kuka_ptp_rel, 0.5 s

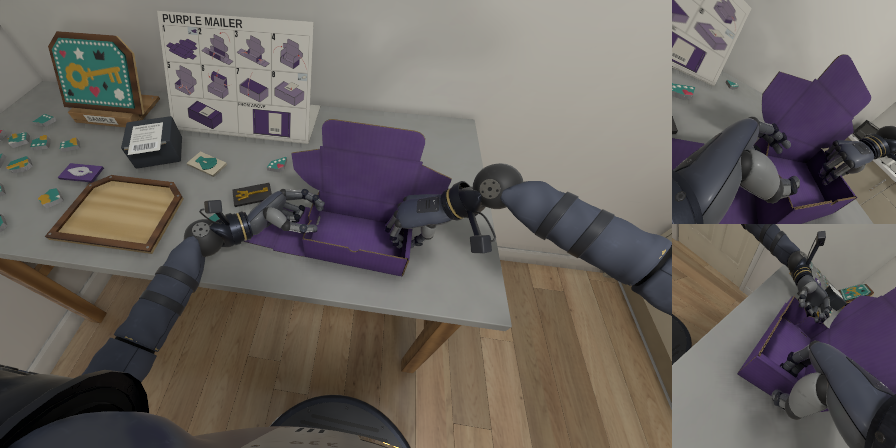R joints 60 38 -78 92 93 -53 -46, 500 -63 39, 3 4 -100, 3 100 4, 11, tips 15 33 124, 23 59 124, 6 58 123, -10 43 53, -22 42 50. L joints 0 24 -5 94 104 -47 -2, 503 135 78, 0 -98 -19, -100 1 -8, 42, tips 15 -18 124, 24 -75 125, 6 -76 125, -10 -40 66, -21 -39 60. Torso joints 700. Base. Camera 118 15 602, 58 11 -81, 19 -98 0

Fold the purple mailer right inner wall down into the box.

R: PTP_REL {A1 3.30, A2 1.60, A3 1.64, A4 4.67, A5 0.11, A6 -3.26, A7 4.78}
R: GRIP(17.3)
R: SET_thumb({thumb_x -0.1, thumb_y -4.0, thumb_z -0.5})
R: SET_index({index_x 0.0, index_y 4.3, index_z 0.5})
R: SET_middle({middle_x 0.0, middle_y 5.8, middle_z 1.0})
R: SET_ring({ring_x 0.3, ring_y -1.9, ring_z 1.8})
R: SET_little({little_x -0.1, little_y -1.5, little_z 2.0})
L: PTP_REL {A1 -0.39, A2 0.02, A3 0.25, A4 0.29, A5 0.22, A6 -0.08, A7 -0.27}
L: GRIP(40.9)
L: SET_thumb({thumb_x 0.4, thumb_y -1.0, thumb_z 0.1})
SET_base({forward 0.0, left 0.0, turn_left 0.04})
